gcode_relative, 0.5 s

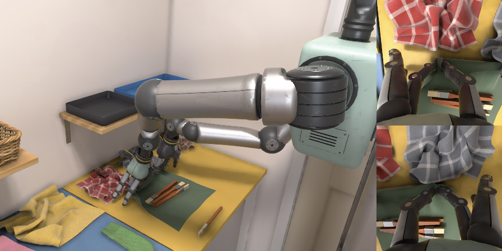R 645 -73 834, 27 0 -96, -1 -100 0, 0, tips 0 -15 146, 23 87 142, 0 1 147, -23 77 145. L 641 94 834, 28 -1 -96, 5 -100 3, 0, tips 0 12 146, 23 -83 144, 0 -4 147, -23 -78 145. Base. Camera -24 854 1549, 47 -79 -41, -84 -54 8

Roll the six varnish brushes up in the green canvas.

T1 G91 G1 X1.4 Y0.0 Z-6.0
T1 M100 (thumb) 0.0 -1.2 0.6
T1 M100 (middle) 0.0 1.2 1.1
T2 G91 G1 X0.5 Y-0.3 Z-5.8
